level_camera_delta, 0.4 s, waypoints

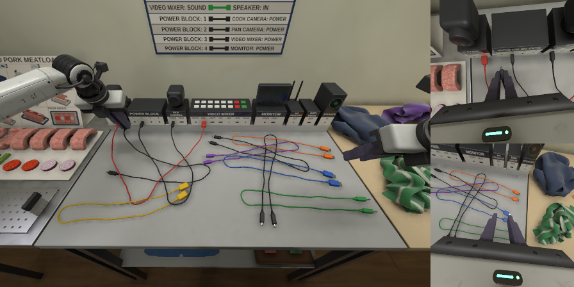R 368 335 291, 1 87 50, 100 0 -3, 30. L -340 403 504, -3 92 38, 100 0 8, 11. Base. Head 1 45. Camera 505, 0 71 71, 100 0 0

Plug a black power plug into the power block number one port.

R500500500500500500500 L499527526501510501489 B500500500
